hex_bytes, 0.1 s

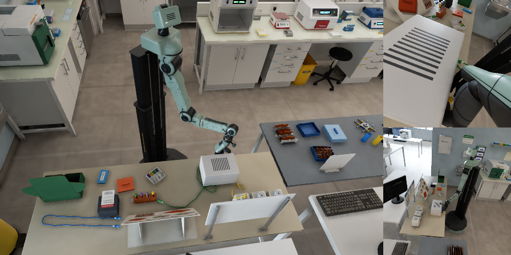R 337 1516 1033, 39 90 -21, -92 39 -3, 14, tips 22 33 128, 24 79 131, 8 54 86, -13 48 78. Base. Camera 1571, 5 75 66, 100 -6 0

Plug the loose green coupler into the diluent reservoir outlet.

80981273186A8337F6E42800800800800800800800800800800800800800800800
